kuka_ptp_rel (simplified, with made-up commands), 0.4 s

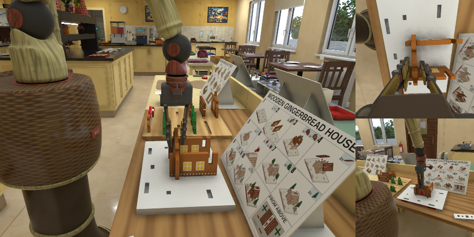R joints 7 19 40 100 -1 21 -107, 506 -56 125, 0 0 -100, 98 20 0, 27. Torso joints 348. Base. Camera 594 -718 445, -12 93 -35, 99 13 1

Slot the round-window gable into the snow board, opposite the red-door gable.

PTP_REL {A1 -1.26, A2 -5.55, A3 -2.72, A4 2.62, A5 0.13, A6 5.61, A7 1.12}
